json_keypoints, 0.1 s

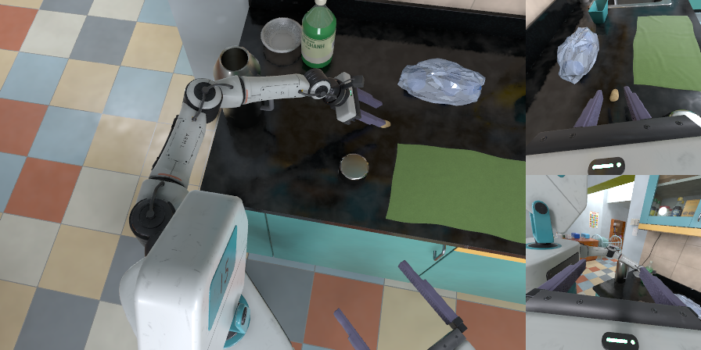R 307 -111 460, -2 100 -7, 100 2 -1, 128. L 716 291 74, 62 -36 -70, -50 -87 0, 51. Camera 128 -137 1279, 16 35 -92, 83 -55 -6
{"right": {"points": [308.8, -230.4, 468.2, 232.7, -112.0, 460.9, 380.7, -109.5, 458.8]}, "left": {"points": [641.2, 333.8, 158.0, 698.3, 260.0, 74.5, 733.7, 321.8, 74.5]}}

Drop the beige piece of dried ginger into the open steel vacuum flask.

{"left": {"points": [643.3, 333.4, 154.9, 700.5, 259.7, 71.4, 735.9, 321.6, 71.5]}}
